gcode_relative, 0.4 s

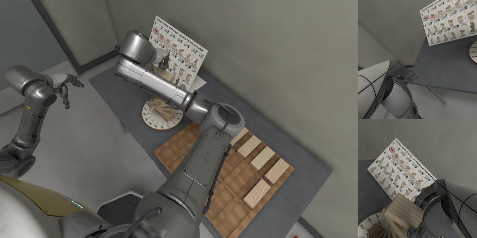R 670 11 1029, 0 0 -100, 99 -15 0, 45, tips 14 20 134, 26 81 135, 8 81 135, -11 47 60. L 476 337 949, -1 0 -100, -97 -26 1, 104, tips 9 10 133, 25 -112 135, 6 -113 135, -11 -113 131. Base. Camera 175 -276 1587, 48 19 -86, 37 -93 1

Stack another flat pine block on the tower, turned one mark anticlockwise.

T1 G91 G1 X-0.6 Y0.8 Z-20.1 A0.0 B0.0 C0.0 S30.0
T1 M100 (thumb) 0.0 -11.3 3.1
T1 M100 (index) 1.1 5.0 0.9
T1 M100 (middle) 0.6 4.8 1.4
